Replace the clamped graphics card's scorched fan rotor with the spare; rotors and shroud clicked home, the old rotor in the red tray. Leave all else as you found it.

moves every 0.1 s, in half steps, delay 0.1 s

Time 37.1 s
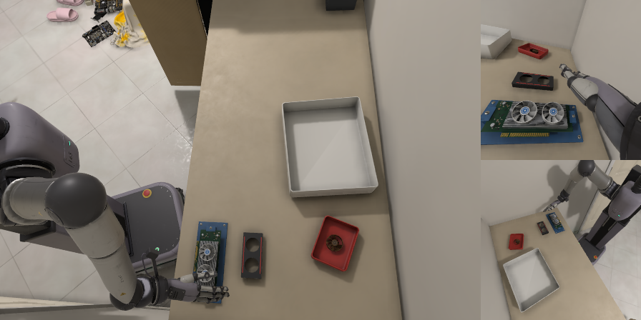C567 R453718261528582550587500452026t552583564i521617584m504626589r486616588e421619284

Rt497488509i493469521m499464516r500484509
Rt490476511i492441523m500427501r503442510
Rt480466506i496435512m502423471r505422482
Rt474466496i499456501m502452461r505440461
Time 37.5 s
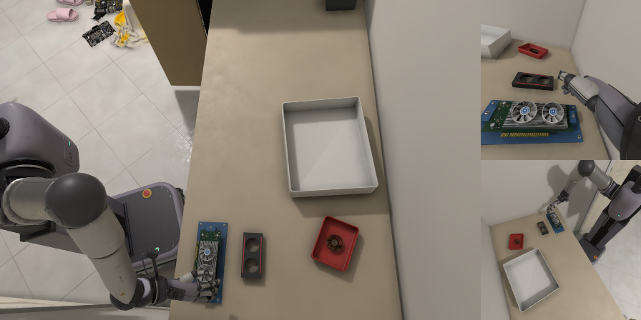C567 R453718261528582550587500452000t542569574i514575608m503566602r488576600e421619284

Rt480474493r503476461
Rt489487495i500494499r501496481
Rt494494498i500498499m500499495r500500493
R499502502i500497499m500500496
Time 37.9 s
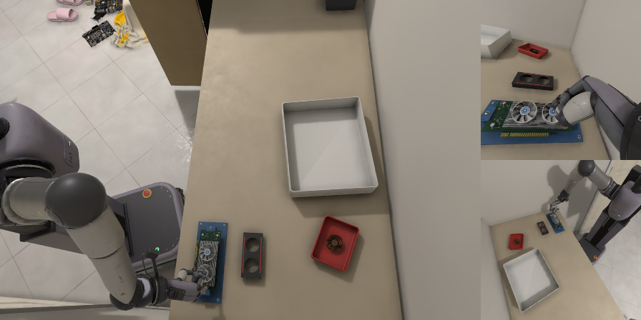C567 R453718261528582550587500452000t520539569i514543605m505536567r492534557e421619284

R499516502t498498499r500500499
R498530500498498500500i500498500m500500498
R498534500i500499500
R500528500
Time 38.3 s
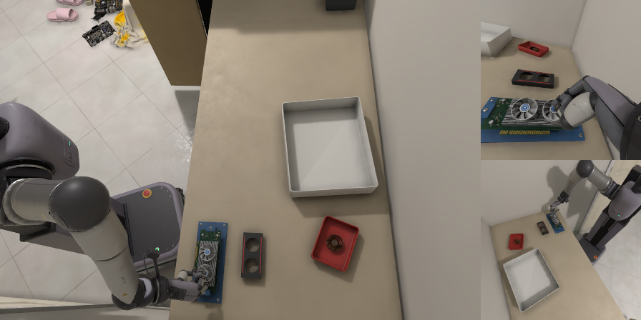C567 R453721261527582550588500452000t518537568i514540605m505536563r492534556e422621283

R499522502
R499518502
R497522503i500502501
R497524503
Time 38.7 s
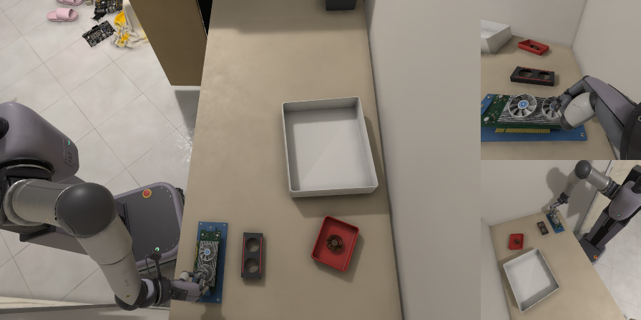C567 R453723261528582550588499452000t518537568i515538604m505536562r492534556e423624281

Ri499503501
Ri499503501
R497508505e504504509
R495492505i499504501
